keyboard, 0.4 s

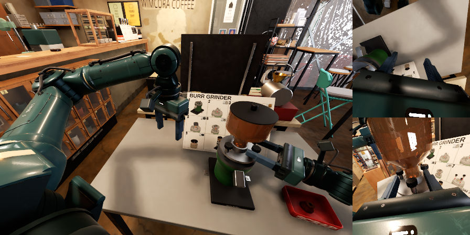R 253 313 285, -78 -1 63, 63 0 78, 64. L -23 263 308, -1 100 0, -76 -1 65, 70. Base. Head 29 35. Camera 529, 0 57 82, 100 0 0

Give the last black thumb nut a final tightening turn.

R> d50 r1 s43 z16
